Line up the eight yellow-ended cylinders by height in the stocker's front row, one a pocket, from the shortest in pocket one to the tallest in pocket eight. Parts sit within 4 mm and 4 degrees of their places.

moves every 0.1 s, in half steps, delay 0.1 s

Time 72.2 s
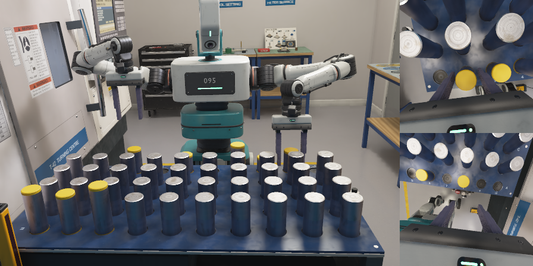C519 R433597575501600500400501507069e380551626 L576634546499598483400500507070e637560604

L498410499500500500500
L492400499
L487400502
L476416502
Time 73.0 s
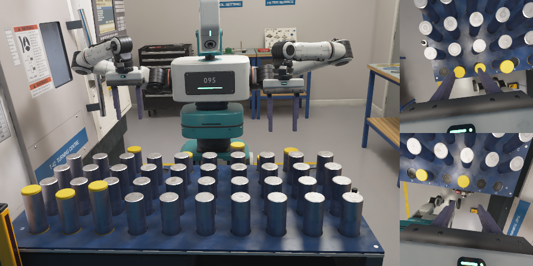C519 R433597576500600500400500507069e380551626 L565606547499598482400500507070e629547599

L429554505
L446562505
L470562502
L489552501
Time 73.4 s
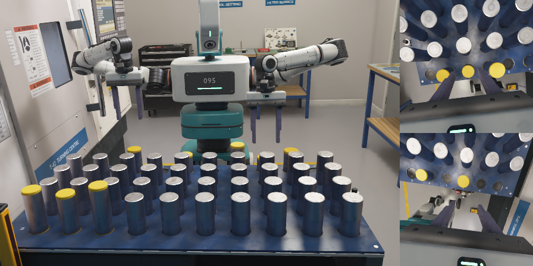C519 R432597575501600500400501507069e380551626 L553619548499599483400500507070e622547591

L498536499
L500518500
hold
hold
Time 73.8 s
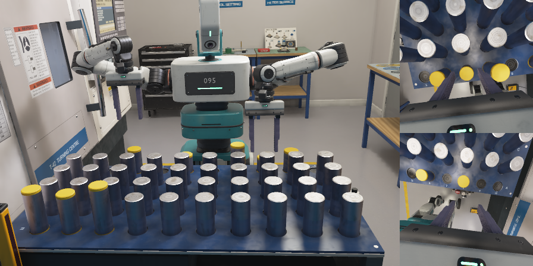C519 R433597575501600500400501507069e380551626 L553624548499598483400500507070e622549590

hold
L500518500
L499540502
L500554500e499514491
L500556500e499512491
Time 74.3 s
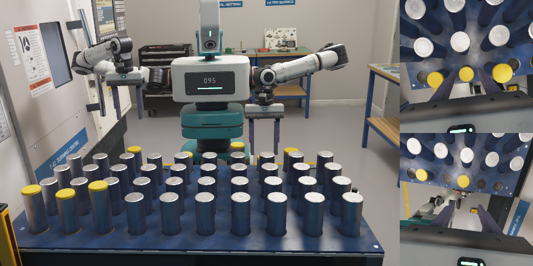C519 R433597575501600500400501507069e380551626 L553629548499598483400500507070e622552588

L500548500
L500534500500500500466
L500522500
L500510500
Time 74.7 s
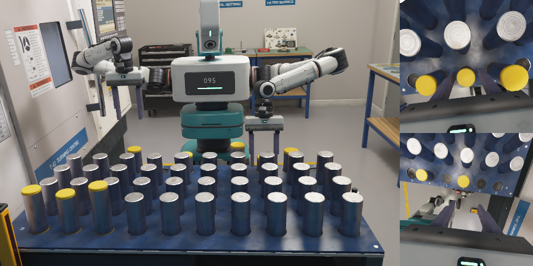C519 R433597575501600500400501507069e380551626 L553639548499598483400500507070e622554586

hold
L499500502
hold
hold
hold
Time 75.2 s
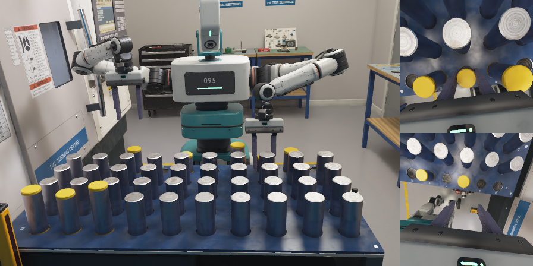C519 R433597575501600500400501507069e380551626 L553639548499598483400500507049e622554586

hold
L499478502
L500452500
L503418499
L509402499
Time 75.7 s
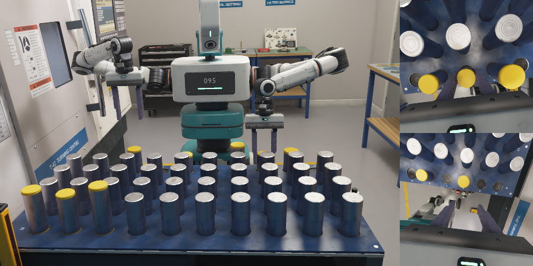C519 R433597575501600500400501507069e380551626 L553630548498598482400499507051e623552589

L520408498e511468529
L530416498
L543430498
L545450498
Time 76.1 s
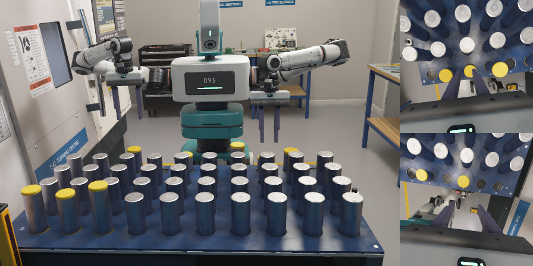C519 R432597575501600500400501507069e380551626 L560611548498598482400500507036e627547596

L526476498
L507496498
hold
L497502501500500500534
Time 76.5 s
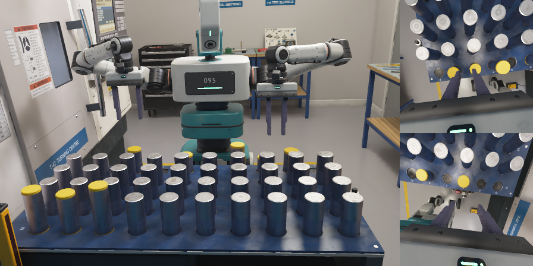C519 R432597575501600500400501507069e380551626 L563608547498598483400500507036e628547598

L491512501
L480526502
L470540501
L464546501
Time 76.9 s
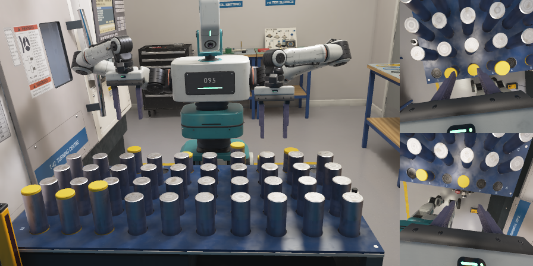C519 R433597575500600500400501507069e380551626 L559614548498598483400500507070e626548595

L468548502
L474542502
L483530501
L492520499
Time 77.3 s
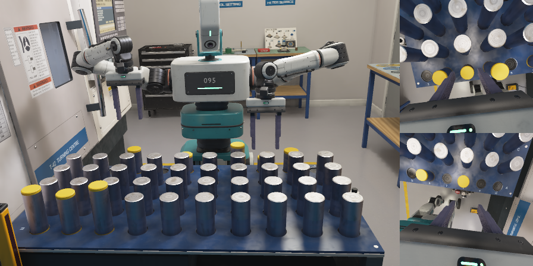C519 R433597575500600500400500507069e380551626 L553622548499598483400500507070e623549590

hold
L500504500
hold
hold
L502518501e500500500
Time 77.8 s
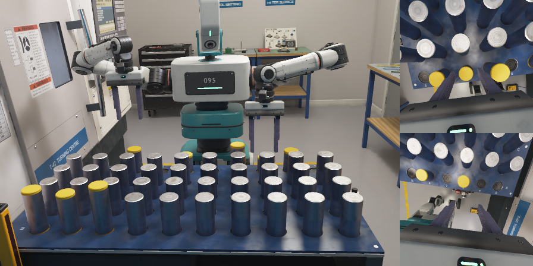C519 R433597575501600500400501507069e380551626 L553624548498598483400500507070e623550589

L504538499
L503552499
L500558500
L500548500
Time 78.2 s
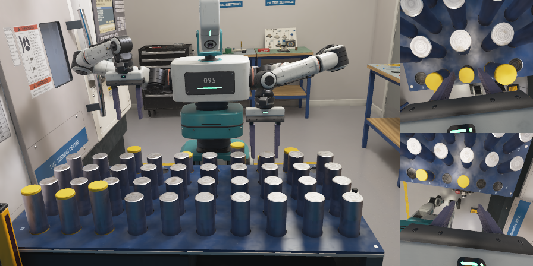C519 R433597575501600500400501507069e380551626 L553633548498598483400500507070e622553588

L500534500500500500466
L500520500
L500510500
hold
